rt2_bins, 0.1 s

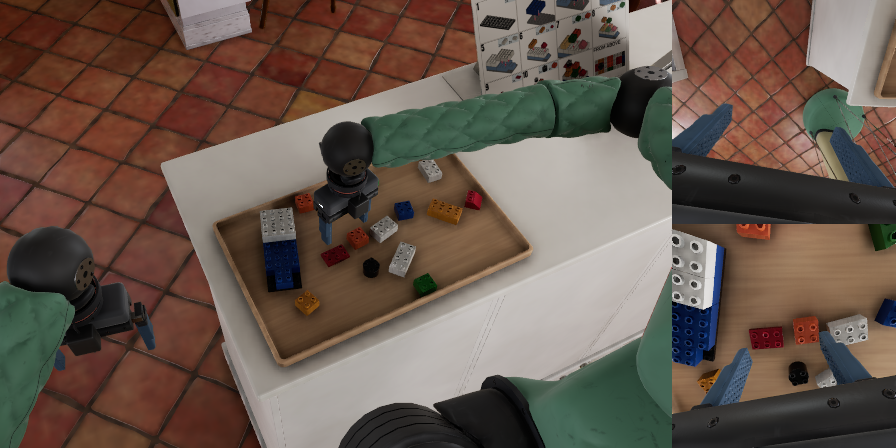R 639 152 75, 0 0 -100, 39 -92 0, 76. L 405 559 231, 0 0 -100, 0 -100 0, 110. Base. Camera -48 360 1033, 58 -16 -80, -26 -97 1

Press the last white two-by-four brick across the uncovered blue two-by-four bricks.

0 119 114 126 127 128 143 79 128 128 128 128 128 128 0 128 128 128
